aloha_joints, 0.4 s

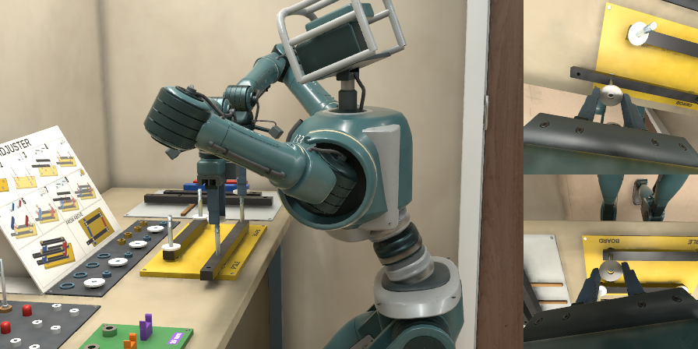R joints 135 41 -111 134 -59 76 68, 286 -129 122, 0 0 -100, -25 97 0, 38. L joints 124 39 -99 133 -62 82 -90, 282 112 122, 0 0 -100, 1 -100 0, 39. Torso joints 247. Base. Camera -96 1515 516, 19 -96 -21, -98 -19 -2
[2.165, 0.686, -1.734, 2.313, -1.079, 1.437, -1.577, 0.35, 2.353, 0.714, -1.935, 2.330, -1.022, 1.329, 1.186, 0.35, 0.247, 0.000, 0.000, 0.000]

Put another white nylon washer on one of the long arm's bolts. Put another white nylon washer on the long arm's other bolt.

[2.147, 0.685, -1.748, 2.327, -1.109, 1.421, -1.565, 0.25, 2.337, 0.711, -1.948, 2.345, -1.050, 1.309, 1.200, 0.25, 0.247, 0.000, 0.000, 0.000]
